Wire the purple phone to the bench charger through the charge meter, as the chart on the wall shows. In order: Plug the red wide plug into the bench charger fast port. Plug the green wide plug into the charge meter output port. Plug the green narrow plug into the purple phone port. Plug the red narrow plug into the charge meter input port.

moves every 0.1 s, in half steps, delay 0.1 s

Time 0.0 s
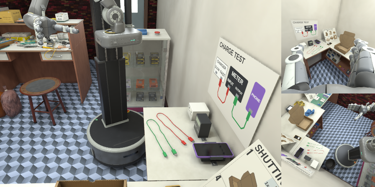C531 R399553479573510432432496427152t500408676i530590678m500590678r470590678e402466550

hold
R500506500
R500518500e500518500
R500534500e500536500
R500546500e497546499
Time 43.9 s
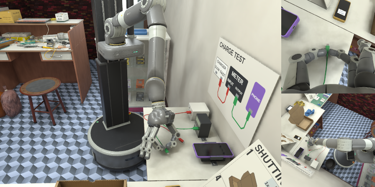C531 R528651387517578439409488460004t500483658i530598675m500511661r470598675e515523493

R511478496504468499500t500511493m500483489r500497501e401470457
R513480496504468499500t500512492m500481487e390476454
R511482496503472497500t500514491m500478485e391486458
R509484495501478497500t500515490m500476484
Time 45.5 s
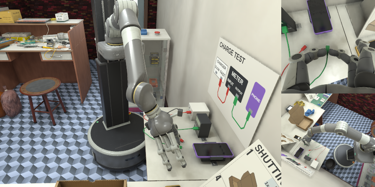C531 R539644383557580483476496403004t500483658i530594677m500511661r470594676e483529474

R512510492503468497500
R516510492502474499500
R522510497502480499500
R525508500501488497500m500478486
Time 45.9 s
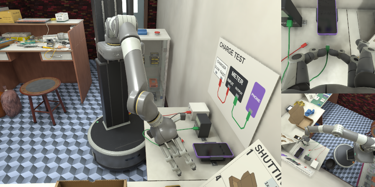C531 R543646382560580498498498400004t500483658i530594677m500511661r470594676e483543470

R523506501499494498500t500511493i500498501m500483490r500498501
R517504501t500508495i500497501m500489493r500497501
R511502501i500498501r500498501
Ri500501500r500501500
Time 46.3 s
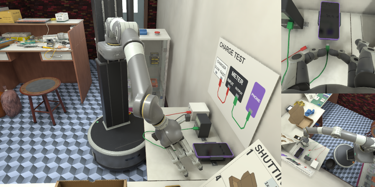C531 R547647382561580501503499400004t500483658i530593677m500511661r470593677e485550469

R502500499i500502499
hold
R500500500
hold
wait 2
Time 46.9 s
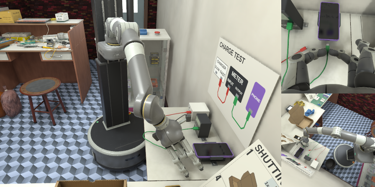C531 R548647382561579500503499400005t500484658i530594676m500512661r470594677e485551469

R506498498500502500500
R514498498498504501500
R515500499
R513500502
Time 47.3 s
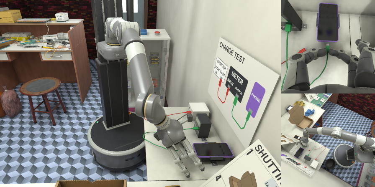C531 R549647382560580499501498400005t500484658i530594676m500512661r470594677e486550469

R511500501
R510498499
R508498499i500501500m500488493r500501499
Rt500510494m500485492
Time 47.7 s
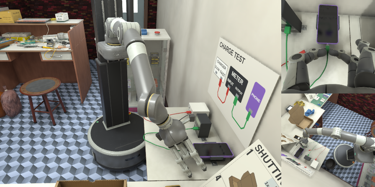C531 R551647382560580499501498400005t500484658i530594676m500512661r470594677e487551470

Rt500511493m500483490
Rt500513492m500481488
Rt500514491m500479486
Rt500515490m500476484
hold
R509500501
R513500502
R518500503
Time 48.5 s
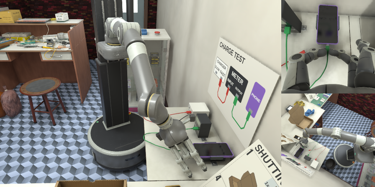C531 R551647382560580499501498400005t500484658i530595676m500512661r470595676e487551470

R520500504
hold
hold
R515500501
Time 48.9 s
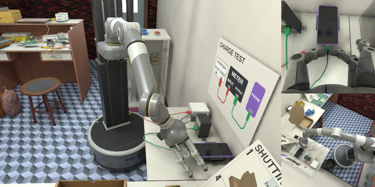C531 R552647382560580499501498400005t500484657i530595676m500512661r470595676e487551470

hold
hold
hold
hold
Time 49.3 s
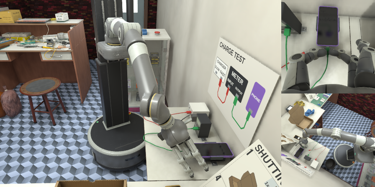C531 R553647382560580499501498400005t500484657i530595676m500512661r470595676e488551470

hold
hold
hold
hold
hold
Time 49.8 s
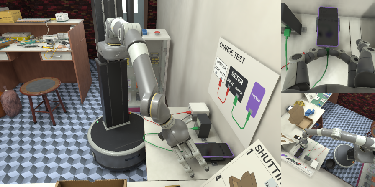C531 R553647382560580499501498400005t500484657i530595676m500512661r470595676e488551470

hold
R503500501
R500500500500500500500t500511493m500481488
Rt500504498m500493497
Rt500499500m500501500
Rt500498500m500502500
Rt500496500m500504500
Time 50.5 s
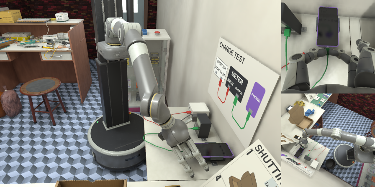C531 R553647382560580499501498400005t500484657i530595676m500512661r470595676e488551470

Rt500497500i500505497m500505500r500505497
Rt500499500i500517491m500503499r500516491
Rt500501500i500520489m500501499r500517491
R498500501i500518488r500521487
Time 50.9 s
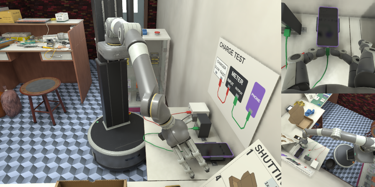C531 R553647382560580499501498400012t500481657i530606671m500516661r470604671e488552470

R487500500i500511491r500515489
R477502499i500505496r500510492
R477508499i500506495
R483512499i500504496r500505496
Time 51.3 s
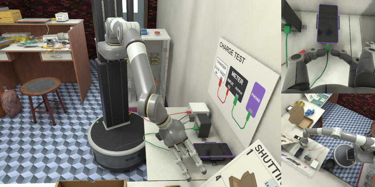C531 R550648382560580498501498400011t500482657i530617664m500516660r470620661e487550470

R494510500i500505496r500504496
Rr500502498
Ri500504497r500501499
Ri500505496
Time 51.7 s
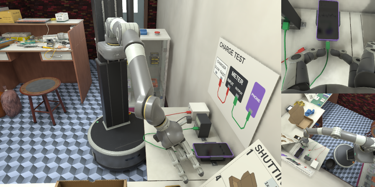C531 R549649382560580499501498400011t500482657i530620661m500516660r470624657e485551469

Ri500504496
Rt500504501m500496500
Rm500495500
Rt500505500m500495500
Rt500505500m500495500
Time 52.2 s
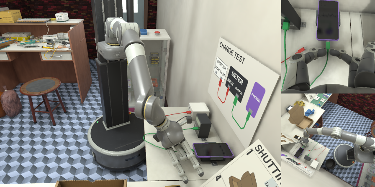C531 R549649382560580499501498400006t500484658i530621661m500513660r470625657e486551469

Rt500502498i500504497m500495497r500499501
Rt500507494i500501499m500486491r500494505
Rt500513490i500496503m500478484r500493506
Rt500515489i500492506m500476483r500492506
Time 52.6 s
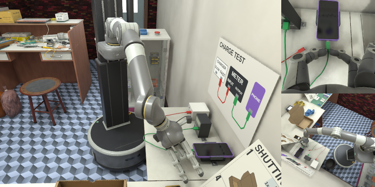C531 R548649382560580499501498400005t500485659i530622659m500513661r470623658e485551469

Rt500516490i500492506r500492506
R504496501i500492506r500492506
R509494501i500492505r500492505
R515496499i500492505r500492505
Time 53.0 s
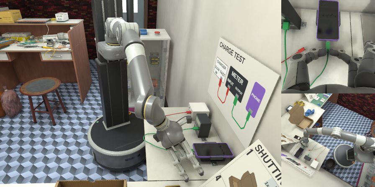C531 R548649382560580499501498400004t500485659i530613666m500512661r470613666e486551469

R519498500i500492505r500492505
R523498501i500492505r500492505
R525498500i500492504r500492505
R524500503
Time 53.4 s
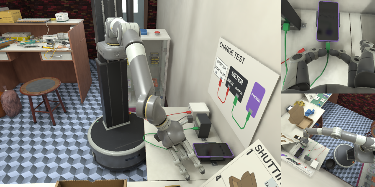C531 R549649382560580499501498400005t500484659i530603672m500513660r470603672e486551469

hold
Ri500496502m500475484r500499500
hold
hold
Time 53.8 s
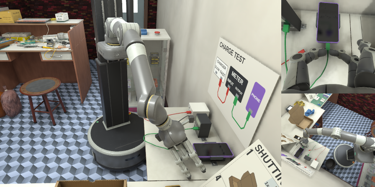C531 R550649382560580499501497400005t500484659i530597675m500512660r470598676e487552469

R506500500i500499500r500498501
R496500499
R496500499
hold
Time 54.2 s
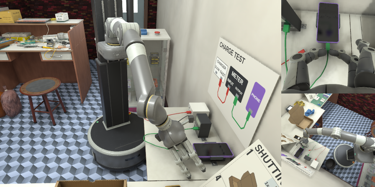C531 R550649382560580499501498400004t500484659i530594676m500512661r470596676e486551469

hold
R496500499
Rt500513492m500481488
Rt500504497m500493496
Rt500499500m500501500
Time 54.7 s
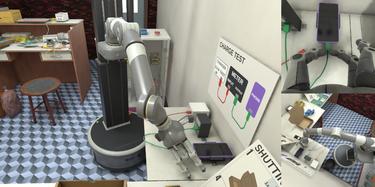C531 R550649382560580499501498400004t500484659i530594676m500512661r470596676e486551469

Rt500498500m500502500
R498500501t500497500m500503500
R503500501t500498500
Rt500500499i500511494r500511494
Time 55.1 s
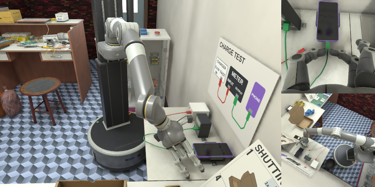C531 R549649382560580499501498400008t500482659i530594676m500514661r470596676e486551469

Ri500520489m500500499r500517490
Rt500501499i500520488r500520487
Rt500501499i500518488r500516489
Ri500512491r500512491
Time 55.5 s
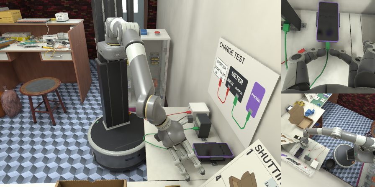C531 R549649382560580499501498400008t500482658i530614665m500514660r470614666e486551469

R498496501t500496500m500505500r500508494
R488482502i500504497r500505496
R480466502498502501500
R479466513498512501500
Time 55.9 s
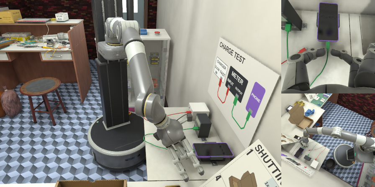C531 R548646382560580498500497400015t500480658i530624657m500518660r470624657e485549469

R484476528498522501500
R492486540498530501500i500502498
R496492546496534501500
R497496547496534501500
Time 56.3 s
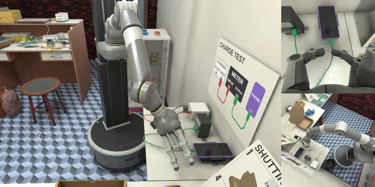C531 R545641388559580485482495402017t500479658i530623659m500519660r470624657e484530474

R497498547496534501500
R499502547496534501500
R498504545496534501500
R498504532498526501500
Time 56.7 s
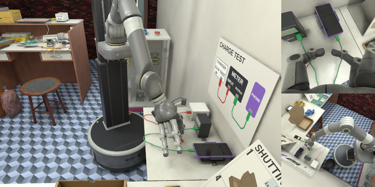C531 R545641397553579470460492409017t500478658i530623659m500519660r470624657e481515480

R498504520498516501500e470492499
R499506517501510502500e475498496
R501508523503508501500e502492506
R501506523500510500500e537486517
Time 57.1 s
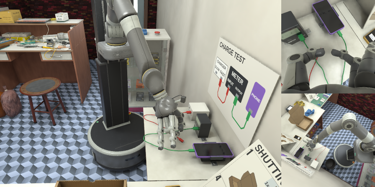C531 R544642403547579461446491416017t500478658i530623659m500519660r470624657e474512481

R501502515498512501500e555482526
R499504517498516501500e577482536
R499508521498518501500e593484547
R499506523496520501500e597490552
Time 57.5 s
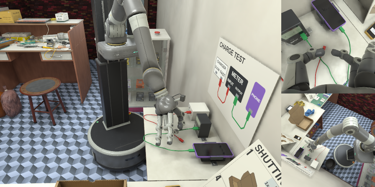C531 R544644407543579456438491422017t500478658i530623659m500519660r470624657e485508486

R500506525496524501500e594494555
R499510530496526501500e598500560
R500510532496526501500e595506564
R501510527496522501500
